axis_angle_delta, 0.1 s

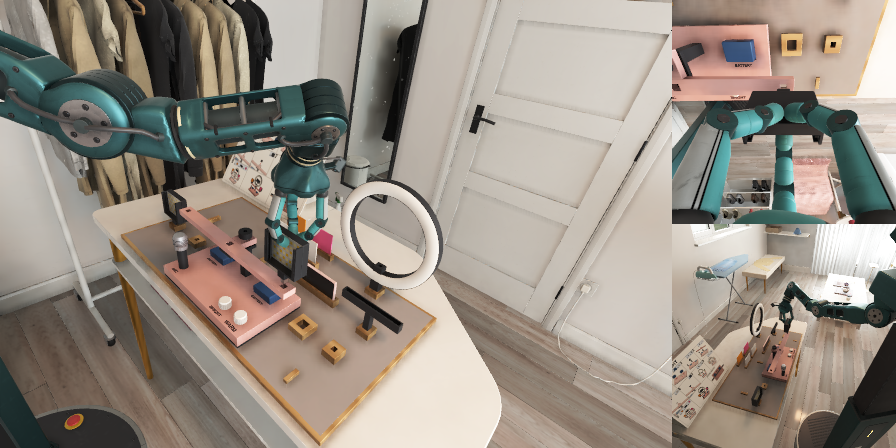R 561 286 255, -2 -5 -100, 54 -84 3, 11, tips 0 -10 150, 8 5 150, -19 11 152. Base. Camera 739 -209 595, -18 84 -51, 96 27 11

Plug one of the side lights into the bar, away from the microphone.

position: -0.1 0.0 -0.1; rotation: 0.92 -0.40 0.00 0.7; gripper: 0.0; thumb: -0.2 0.7 -0.4; index: -1.7 -0.3 -0.9; middle: 2.4 -1.4 -1.5
base: 0.0 0.0 0.0
